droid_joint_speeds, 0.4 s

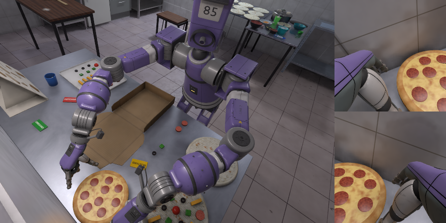R joints 110 22 -88 58 72 -46 47, 721 -59 69, 0 31 -95, 100 1 0, 71, tips 15 -13 123, 15 104 124, 6 44 74, -9 33 67. L joints 109 32 -87 59 80 -44 35, 721 155 68, 0 -31 -95, -100 0 0, 71, tips 16 12 123, 15 -105 124, 6 -44 74, -9 -33 67. Torso joints 407. Base. Camera 789 306 759, -59 -36 -72, -62 77 12

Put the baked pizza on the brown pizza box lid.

[-0.51, 0.09, 0.47, -0.25, 0.69, 0.50, -0.73, 0.25, 0.000, 0.000, 0.000, 0.000, 0.000, 0.000, 0.000, 0.000, 0.000, 0.000, 0.000, 0.000, -0.55, -0.05, 0.60, -0.45, 0.87, 0.29, -0.94, 0.26, 0.000, 0.000, 0.000, 0.000, 0.000, 0.000, 0.000, 0.000, 0.000, 0.000, 0.000, 0.000, 0.000, 0.000, 0.000, 0.000]
